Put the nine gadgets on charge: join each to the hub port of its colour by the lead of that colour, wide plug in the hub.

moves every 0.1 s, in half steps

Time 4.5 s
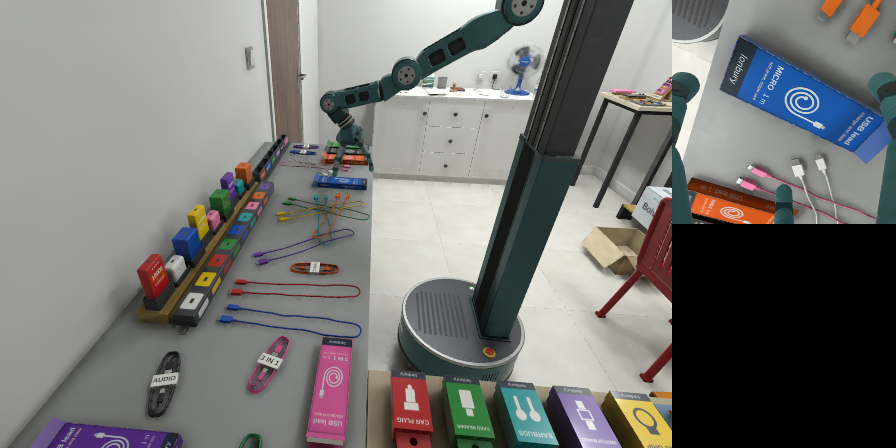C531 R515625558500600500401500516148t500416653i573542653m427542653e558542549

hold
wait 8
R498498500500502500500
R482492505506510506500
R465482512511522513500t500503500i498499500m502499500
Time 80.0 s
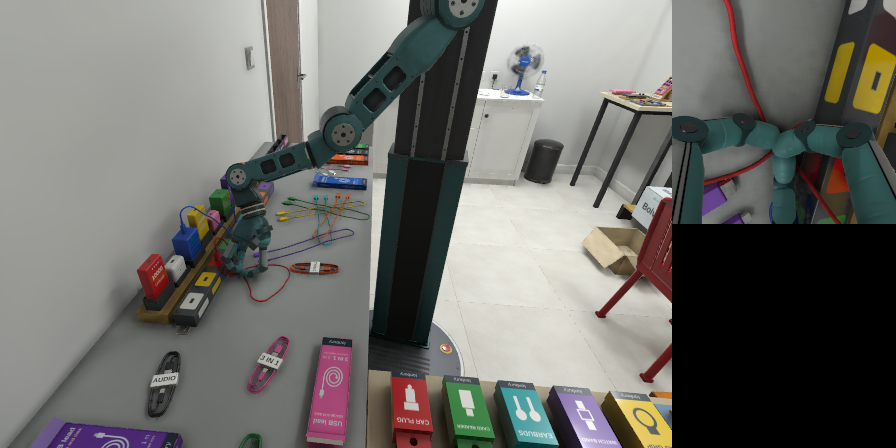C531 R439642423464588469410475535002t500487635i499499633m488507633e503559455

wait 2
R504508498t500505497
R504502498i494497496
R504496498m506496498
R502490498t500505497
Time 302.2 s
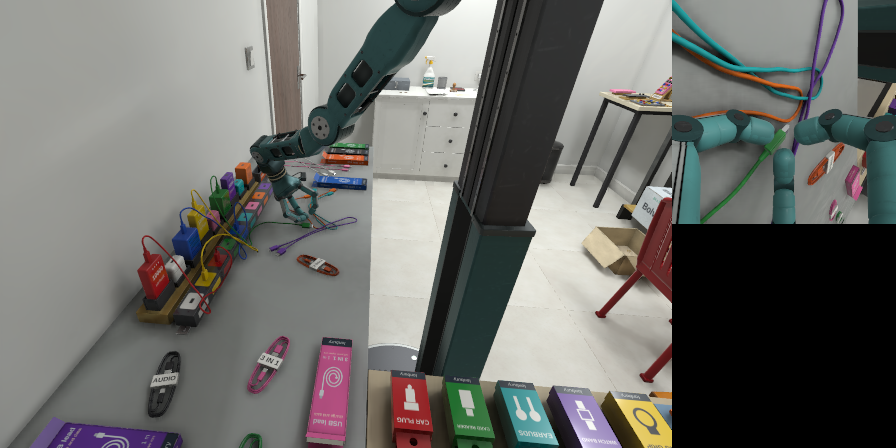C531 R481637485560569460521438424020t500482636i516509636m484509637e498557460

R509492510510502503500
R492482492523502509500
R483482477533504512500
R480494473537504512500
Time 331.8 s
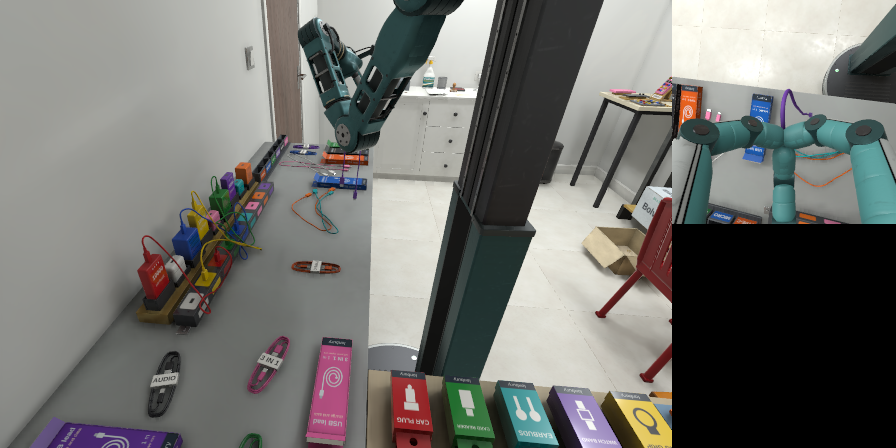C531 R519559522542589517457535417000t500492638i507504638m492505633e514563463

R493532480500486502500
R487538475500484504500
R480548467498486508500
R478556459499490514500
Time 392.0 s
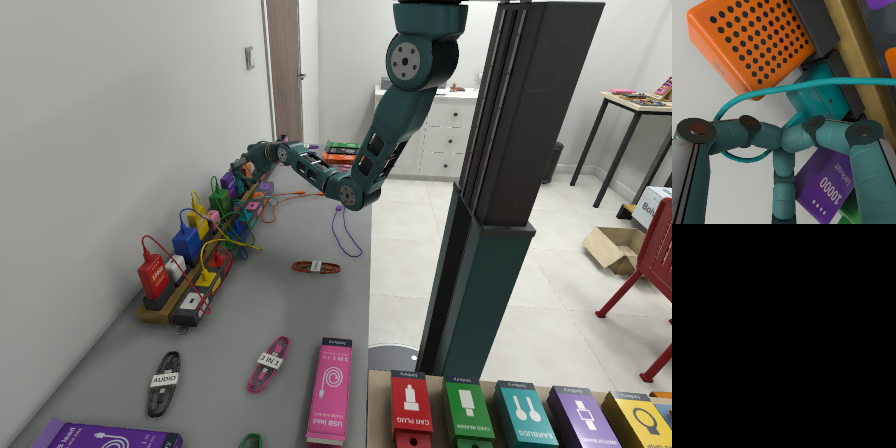C531 R419616519419558508516536408000t500491637i505503635m491505637e516597453

R500502500t500505494i495497494m508495491
Rt500495499i507504501m496502498
R500500500t500493500i509505502m495503499
R502498502i511506503m494504500
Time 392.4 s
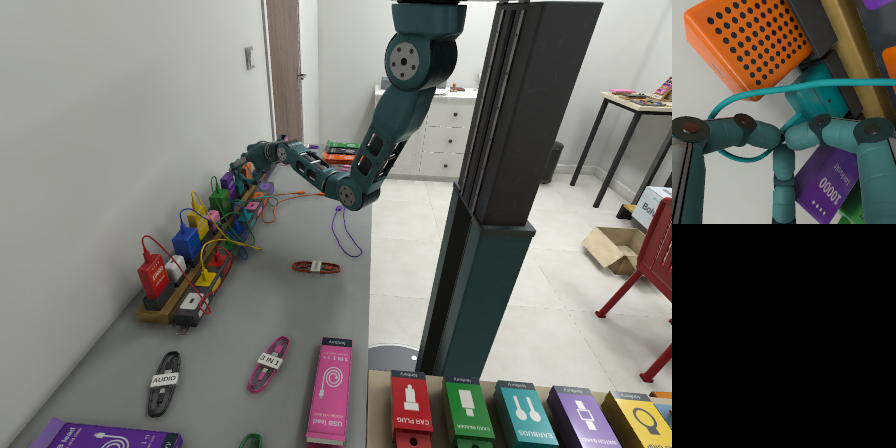C531 R419617519420559508517535408010t500486636i511506635m488507635e516597453

R506496502t500496501i505503502
R510492499m499501501
R516488497t500498500i501500500m499501500
R524482497
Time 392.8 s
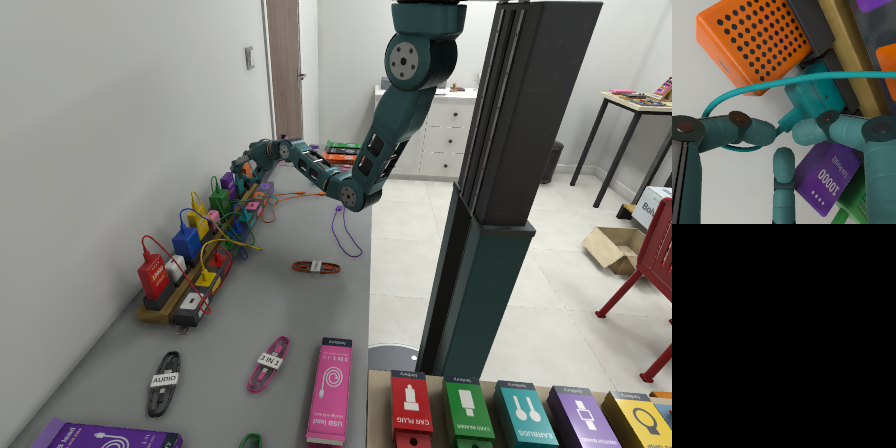C531 R422615519420559508517535408017t500483636i515508636m485508636e517598452

R532476496m499501500
R540470498
R544470495
R530480496
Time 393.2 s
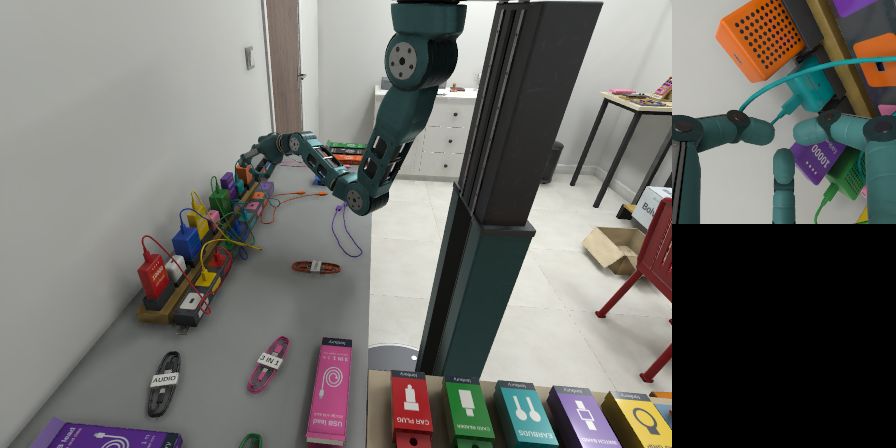C531 R430609518420559508516535408019t500482636i515509636m485509636e521599450

hold
R500500500
hold
R500500500496502502500
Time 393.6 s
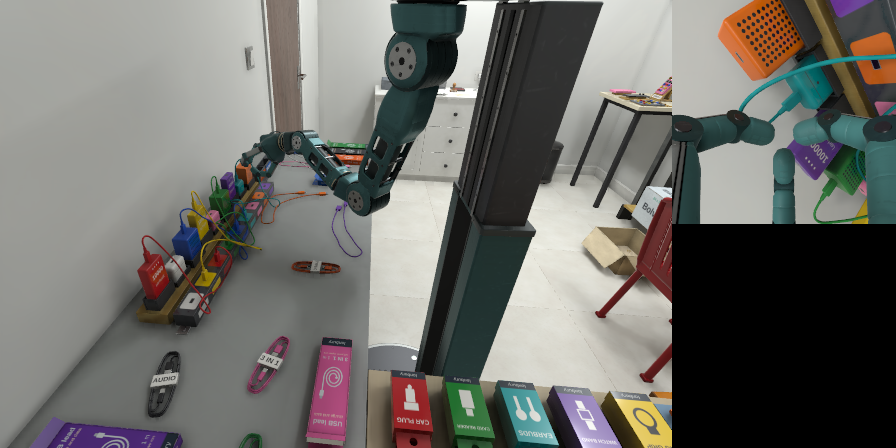C531 R430609518420559508517535408019t500482636i515509636m485509636e522599450

R502498504484508507500
R506498506471516516500
R509498512455524525500
R513498513444532531500
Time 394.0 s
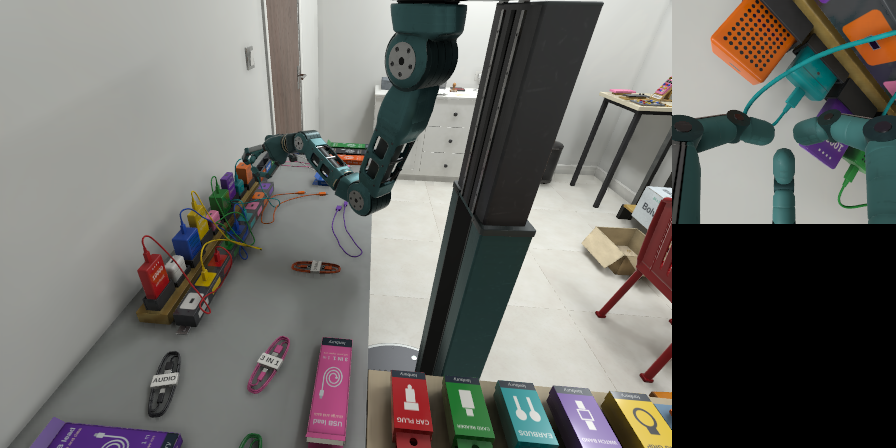C531 R431608520413550505501513401019t500482636i515509636m485509636e522599450

R513496515440536534500
R511496515438538536500
R511496517440540538500
R511496517442542537500
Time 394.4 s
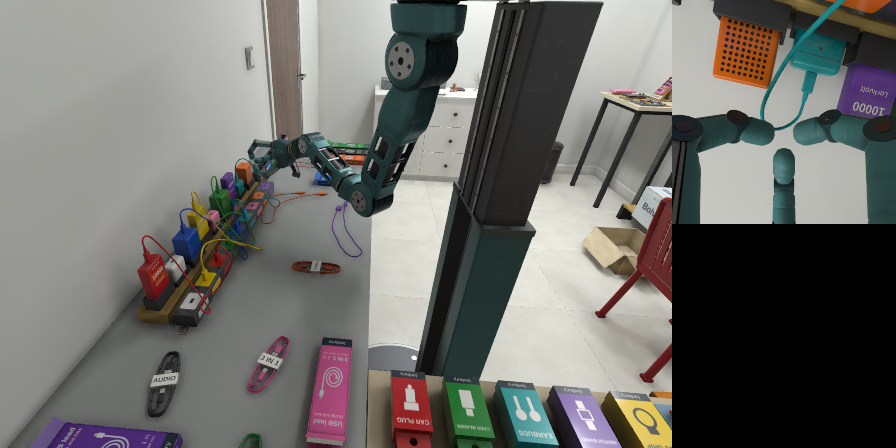C531 R434607523405530513477468408019t500482636i515509636m485509636e524600449

R511496517442544537500
R511496517444544539500
R511498519446546539500
R513498519448546539500
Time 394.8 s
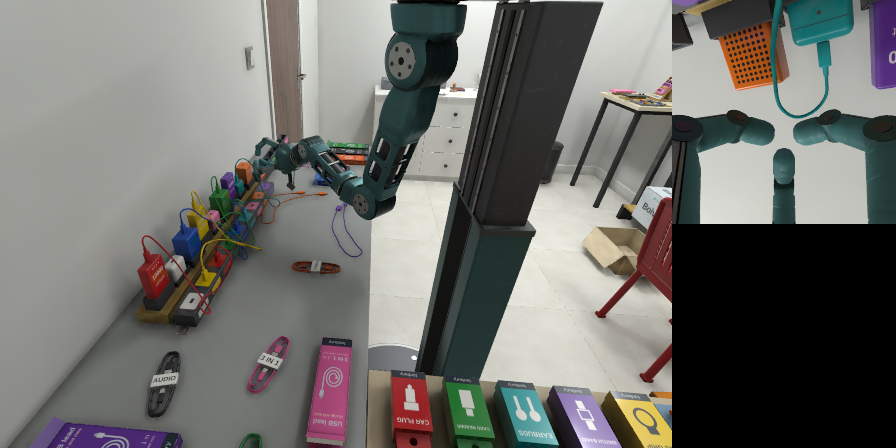C531 R436606528407513535467429438019t500482636i515509636m485509636e525601447

R513498519448548541500
R513498519450550541500
R515500519450552541500
R515500519452552541500
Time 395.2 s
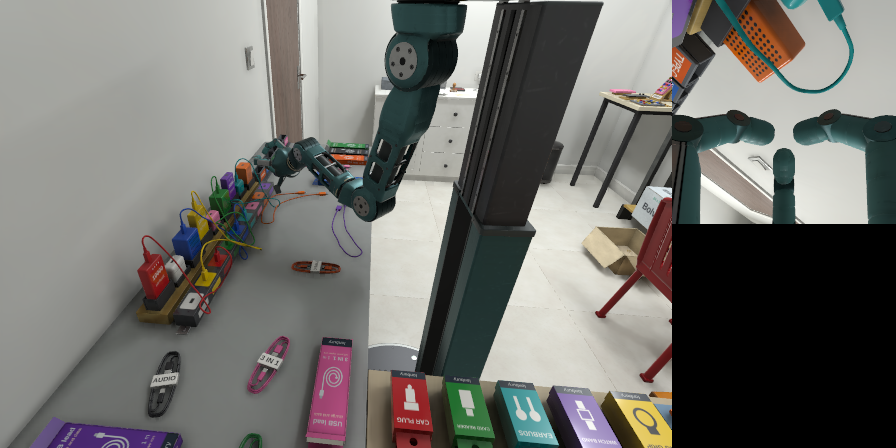C531 R440605532422505563477405479019t500482636i515509636m485509636e524601446

R517500519454552543500
R517500519458554542500
R519500517458556542500
R519500515460556542500
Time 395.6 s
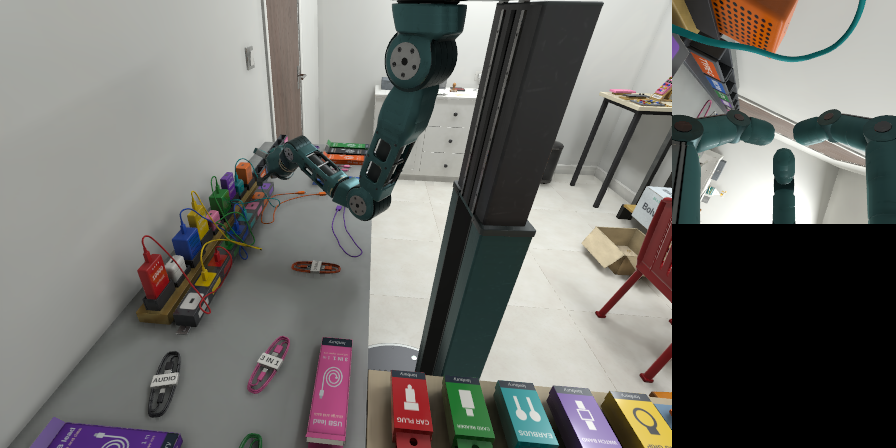C531 R444605537450508586505401513019t500482636i515509636m485509636e522600446

R519502515460558542500
R521504513462558542500
R521502511464560542500
R523504509466560542500
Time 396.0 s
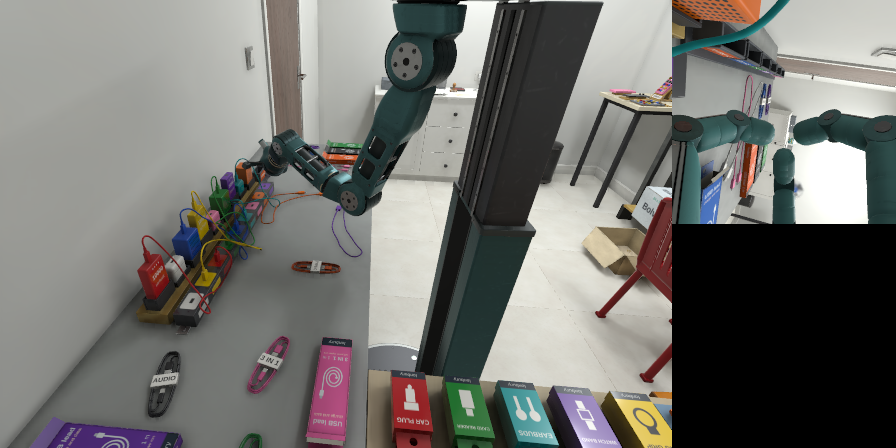C531 R449607539484522596542413527019t500482636i515509636m485509636e516598449

R522506507468562542500
R524508507468562542500
R524510505470564542500
R524512503470564542500
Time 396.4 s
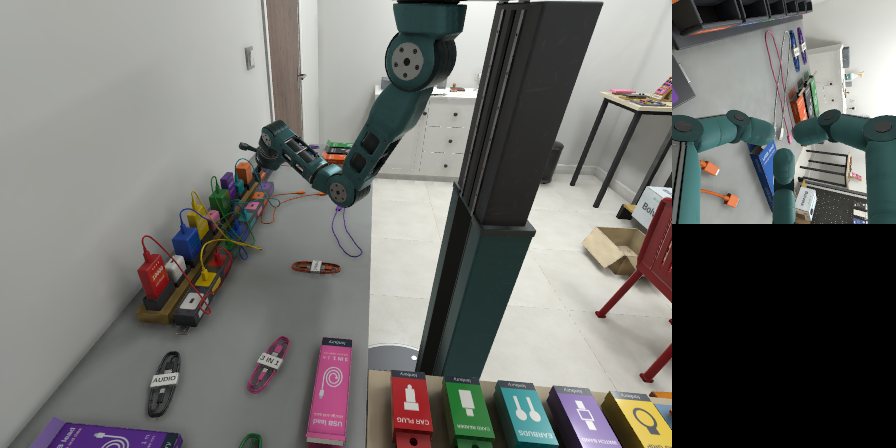C531 R455609540516543589575436517019t500482636i515509636m485509636e509595453

R524514499472566540500
R524518499472566540500
R524522497474568538500
R524526497476568535500
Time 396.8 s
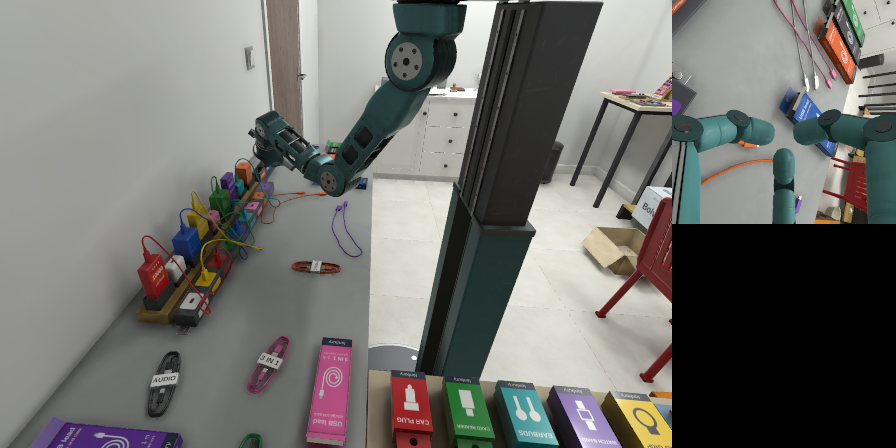C531 R460614539538565565591460487019t500482636i515509636m485509636e503590459

R524536495476570533500
R524546493476570533500
R525560491476572531500
R525570491478568527500
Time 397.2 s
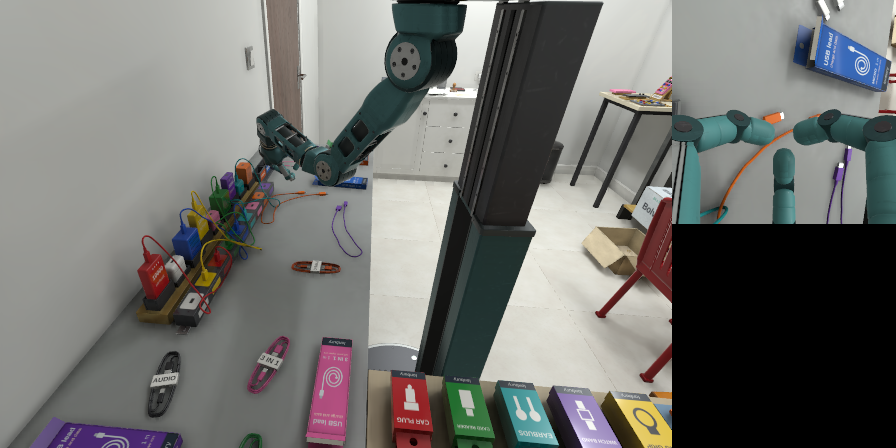C531 R466625537546583530581474448019t500482636i515509636m485509636e501586465

R518570491483548519500
R510560493491526511500
R504536496496510504500
R502512498500504502500
